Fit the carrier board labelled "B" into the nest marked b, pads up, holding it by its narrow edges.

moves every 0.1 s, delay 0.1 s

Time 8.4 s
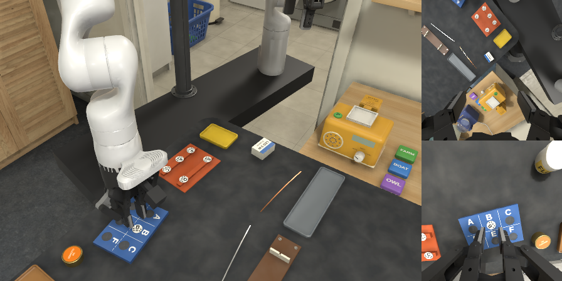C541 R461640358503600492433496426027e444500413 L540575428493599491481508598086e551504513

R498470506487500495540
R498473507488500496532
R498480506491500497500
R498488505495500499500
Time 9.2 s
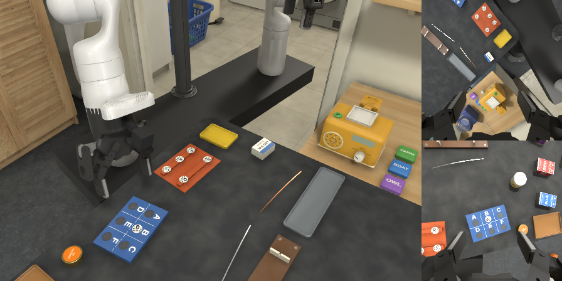C541 R460624361511594468432484428085e429499444 L540575428494599491481508598086e551504513

R500500500
hold
hold
hold
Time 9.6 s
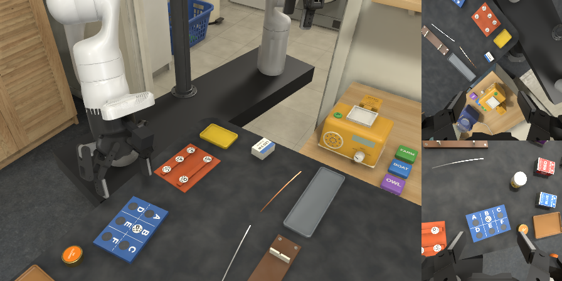C541 R460624361511594468432484428085e429499444 L540575428494599491481508598086e551504513

hold
hold
hold
hold
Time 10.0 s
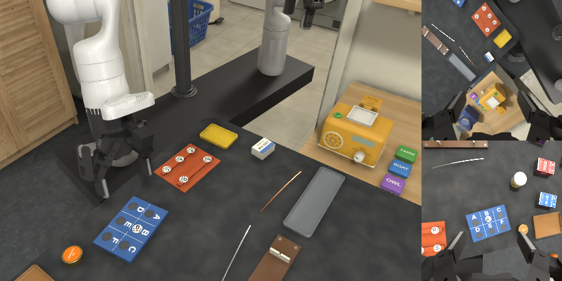C541 R460624361511594468432484428085e429499444 L540575428494599491481508598086e551504513

done
